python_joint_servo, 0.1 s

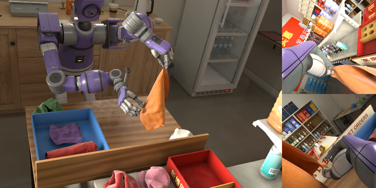R joints 95 4 -72 89 -13 -78 153, 660 133 180, 72 63 -27, 66 -75 1, 30, tips 15 25 124, 21 69 126, 4 69 125, -13 70 122. L joints 146 12 -84 51 41 -109 48, 667 212 400, -1 46 -89, -79 -54 -27, 0, tips 16 -43 125, 21 -54 126, 4 -46 125, -12 -47 121. Torso joints 340. Base. Camera 1634 -404 927, -75 41 -52, 39 91 16
right.servo_j([1.651, 0.067, -1.262, 1.562, -0.223, -1.370, 2.673])
right.gripper.move(0.030)
right.move_thumb(0.015, 0.025, 0.124)
right.move_index(0.021, 0.069, 0.126)
right.move_middle(0.004, 0.069, 0.125)
right.move_ring(-0.013, 0.070, 0.122)
left.servo_j([2.555, 0.215, -1.469, 0.889, 0.713, -1.903, 0.837])
left.gripper.move(0.000)
left.move_thumb(0.016, -0.043, 0.125)
left.move_index(0.021, -0.054, 0.126)
left.move_middle(0.004, -0.046, 0.125)
left.move_ring(-0.012, -0.047, 0.121)
torso.move(0.340)
base.move(0.000, 0.000, 0.000)

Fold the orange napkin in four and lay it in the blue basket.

right.servo_j([1.656, 0.035, -1.261, 1.496, -0.228, -1.337, 2.678])
left.move_thumb(0.017, -0.062, 0.117)
left.move_index(0.020, -0.040, 0.121)
left.move_middle(0.004, -0.042, 0.123)
